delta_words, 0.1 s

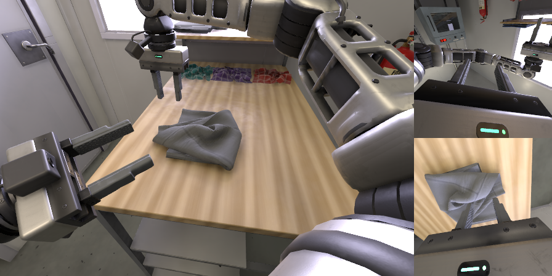R -105 220 448, 0 100 0, -97 0 24, 43. L -102 162 177, 81 -10 58, -58 -29 76, 56. Base. Head -34 40. Camera 1191, 0 64 77, 100 0 0

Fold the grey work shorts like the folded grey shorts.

R right 1 down 4 away 3 cw 10 open 4 L right 0 tipaway 0 B500500500
